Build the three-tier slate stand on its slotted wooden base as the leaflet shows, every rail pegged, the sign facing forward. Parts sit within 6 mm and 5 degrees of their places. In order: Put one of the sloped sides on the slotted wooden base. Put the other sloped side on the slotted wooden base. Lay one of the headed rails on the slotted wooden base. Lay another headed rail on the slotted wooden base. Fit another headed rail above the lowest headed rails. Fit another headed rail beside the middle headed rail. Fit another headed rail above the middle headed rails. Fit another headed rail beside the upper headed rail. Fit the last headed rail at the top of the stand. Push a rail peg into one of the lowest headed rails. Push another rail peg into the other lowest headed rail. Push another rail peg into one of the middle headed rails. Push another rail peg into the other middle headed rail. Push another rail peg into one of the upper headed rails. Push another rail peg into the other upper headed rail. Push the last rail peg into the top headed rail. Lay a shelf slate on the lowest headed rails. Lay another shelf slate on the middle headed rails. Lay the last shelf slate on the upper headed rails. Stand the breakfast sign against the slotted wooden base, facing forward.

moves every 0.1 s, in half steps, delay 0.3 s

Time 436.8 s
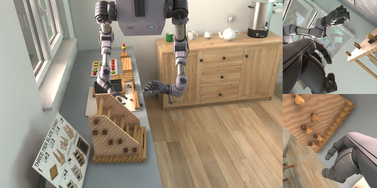C530 R460735634594522474467573440011t515529624i522565626m505544575r489540566l473538560e431650721 L496705610432470433571498429011t515472608i522435610m505457574r489460566l473462559e559668689

R485502507486478527500
R485502507486478527500
R485500507486478527500
R485500507486478527500
R483500506486478527500
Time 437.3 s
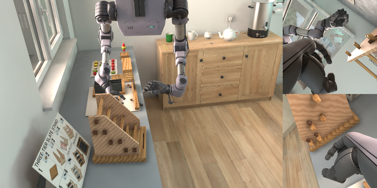C530 R455737637588546490465552422011t515529624i522565626m505544575r489540566l473538560e430649722 L496705610432470433571498429011t515472608i522435610m505457574r489460566l473462559e559668689

R483498504486476527500
R481498504486476527500
R480498503485476528500
R480498503487476529500
R481496504487478527500
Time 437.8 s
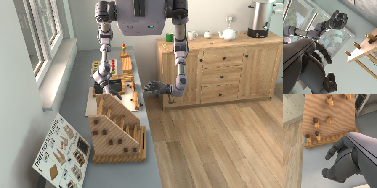C530 R450737639575566500473532409011t515529624i522565626m505544575r489540566l473538560e429647724 L496705610432470433571498429011t515472608i522435610m505457574r489460566l473462559e559668689

R480496501487476527500
R478496500487476527500
R477494500487476527500
R478494500487476527500
R478494500487476527500
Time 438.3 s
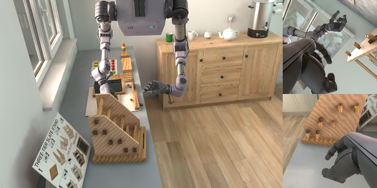C530 R444737640558582505486516402011t515529624i522565626m505544575r489540566l473538560e428645725 L496705610432470433571498429011t515472608i522435610m505457574r489460566l473462559e559668689

R477492498487476527500
R476490495487476527500
R476490495489474528500
R478490496489474528500
R478488496490476526500
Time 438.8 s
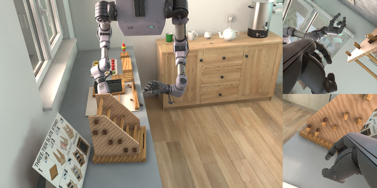C530 R437735639531595505508503400011t515529624i522565626m505544575r489540566l473538560e428643726 L496705610432470433571498429011t515472608i522435610m505457574r489460566l473462559e559668689

R480488497491478524500
R482492497492482521500
R490496498495490513500
hold
hold
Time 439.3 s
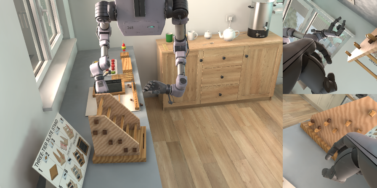C530 R430733638507600500530498405011t515529624i522565626m505544575r489540566l473538560e427641727 L496705610432470433571498429011t515472608i522435610m505457574r489460566l473462559e559668689

hold
B499501499
B495504495
B488510488
B479517479
B469525469
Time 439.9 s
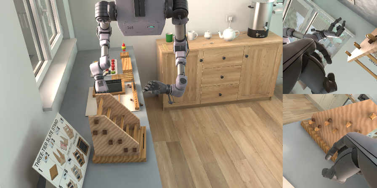C530 R429732638503600499532498405011t515529624i522565626m505544575r489540566l473538560e427641728 L496705610432470433571498429011t515472608i522435610m505457574r489460566l473462559e559668689

B463531462
B457537456
B453541451
B450543448
B449544447
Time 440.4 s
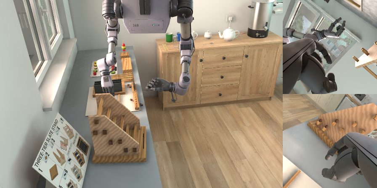C530 R436732652503600499525498403011t515529624i522565626m505544575r489540566l473538560e444641745 L501704619427470438565498424011t515472608i522435610m505457574r489460566l473462559e572668695

B450542449
B451542449
B455539453
B461534459
B467528466
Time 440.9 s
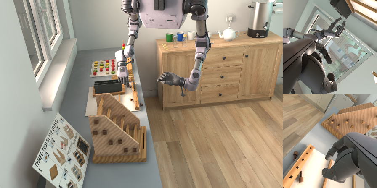C530 R461732686503600498507498400011t515529624i522565626m505544575r489540566l473538560e486641776 L519705642417470452550498414011t515472608i522435610m505457574r489460566l473462559e603668703

B475521474
B483514483
B491507491
B496499492
B495490483
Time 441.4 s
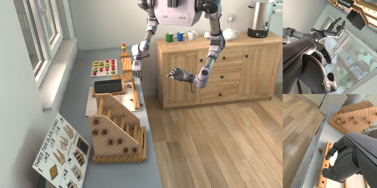C530 R487732711503600497491498400011t515529624i522565626m505544575r489540566l473538560e522641794 L537705659411470466536498407011t515472608i522435610m505457574r489460566l473462559e627668705

B489482467
B483476452
B479471440
B476467432
B474466429
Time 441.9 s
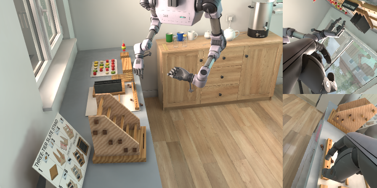C530 R488732720502600497484498401011t515529624i522565626m505544575r489540566l473538560e529641801 L534704664409470473529498404011t515472608i522435610m505457574r489460566l473462559e627668706

B474466430
R502500501 B477469435
B480473443
B484478454
B490485469
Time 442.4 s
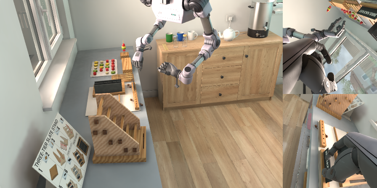C530 R486732758502600497461498408011t515529624i522565626m505544575r489540566l473538560e545641826 L517705693405470495505498400011t515472608i522435610m505457574r489460566l473462559e617668710

B496493486
hold
hold
hold
hold
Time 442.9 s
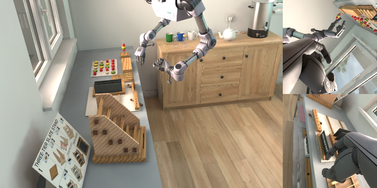C530 R489732780501600496448498415011t515529624i522565626m505544575r489540566l473538560e557641839 L511705711405470509491498400011t515472608i522435610m505457574r489460566l473462559e612668713

hold
R480508486
R458516469
R436520450
R422520440
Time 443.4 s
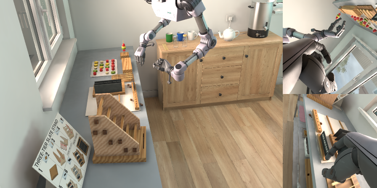C530 R489732779501600496448498415011t515529624i522565626m505544575r489540566l473538560e557641838 L511705710405470509491498400011t515472608i522435610m505457574r489460566l473462559e612668713

R415526437500498500500
R417534438
R423548443
R434560449
R452556464
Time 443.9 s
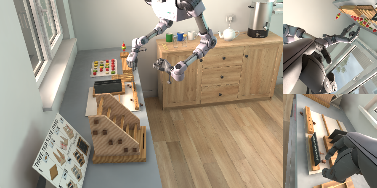C530 R470739765501600496449498414011t515529624i522565626m505544575r489540566l473538560e547658827 L511705710405470509491498400011t515472608i522435610m505457574r489460566l473462559e612668713

R466544476
R483524487
R497508497
hold
hold
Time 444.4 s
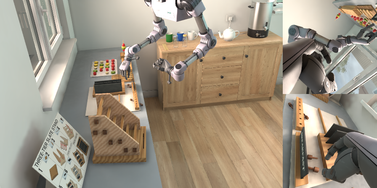C530 R457751755502600496449498414011t515529624i522565626m505544575r489540566l473538560e532671812 L511704710405470509491498400011t515472608i522435610m505457574r489460566l473462559e612668713

R500520500500498500500
R500544500500496500500
R500558500500496500500
R500556500500496500500
R500544500
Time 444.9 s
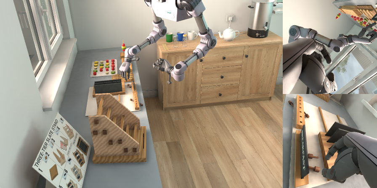C530 R456755755501600496450498414011t515529624i522565626m505544575r489540566l473538560e532672811 L511705710405470509491498400011t515472608i522435610m505457574r489460566l473462559e612668713

R500526500
R502514501
hold
hold
hold
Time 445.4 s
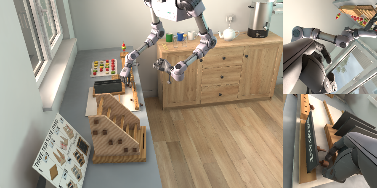C530 R456766755502600496451498413011t515529624i522565626m505544575r489540566l473538560e527674807 L511705710405470509491498400011t515472608i522435610m505457574r489460566l473462559e612668713

Rt499499500
hold
hold
R500502500
hold
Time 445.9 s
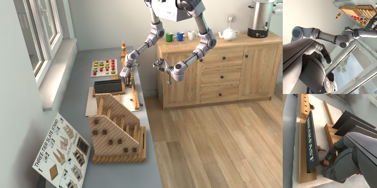C530 R456766755502600496451498413011t515529624i522565626m505544575r489540566l473538560e527674806 L511705710405470509491498400011t515472608i522435610m505457574r489460566l473462559e612668713

Rt499500500i500499500
R500506500t500504500i500495500
R499510497
Rt500505500i500494500
Ri499494500
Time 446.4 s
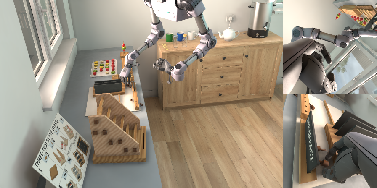C530 R456766755502600496451498413011t515528624i522564626m505544575r489540566l473538560e526674806 L511705710405470509491498400011t515472608i522435610m505457574r489460566l473462559e612668713

Rt499506500i499494500
Rt499507500i499494500
Ri499493499
Rt499506498i499496498m500500499
Rt500511496i500492496m500500497r500500498l500500498
